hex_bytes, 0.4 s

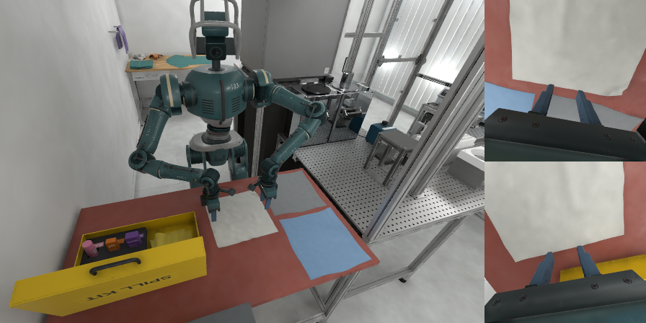R -102 785 652, 0 100 0, 30 0 -95, 45. L 133 783 725, 0 100 -1, -30 1 95, 44. Base. Camera 843, 2 60 80, 100 -4 0

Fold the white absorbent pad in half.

80580A8458008017E397780180783C8008007F399D800800800
